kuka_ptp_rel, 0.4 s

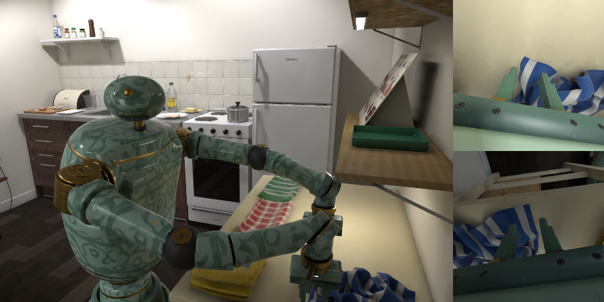R joints 87 11 -65 49 107 -112 -26, 660 -113 821, -2 14 -99, -99 -11 1, 36. L joints 95 14 -86 54 117 -98 -19, 655 103 820, 1 -13 -99, 100 4 0, 36. Torso joints 215. Base. Camera 716 -801 1392, -35 89 -27, 93 36 -2

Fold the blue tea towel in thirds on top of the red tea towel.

R: PTP_REL {A1 -0.68, A2 -0.91, A3 0.27, A4 -2.36, A5 -1.36, A6 1.56, A7 -2.87}
L: PTP_REL {A1 -1.30, A2 -0.46, A3 0.46, A4 -0.92, A5 -1.30, A6 1.48, A7 -2.78}
